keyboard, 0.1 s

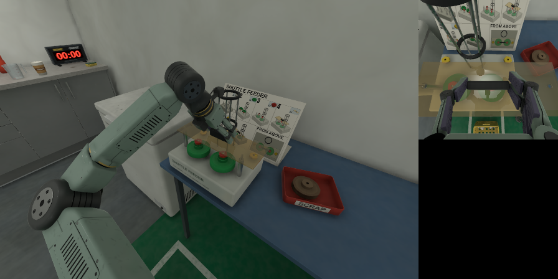R 37 318 474, 37 82 44, 77 -1 -63, 79. Base. Camera 515, 0 59 80, 100 0 0

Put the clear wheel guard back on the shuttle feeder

> a9 f5 w9 x13
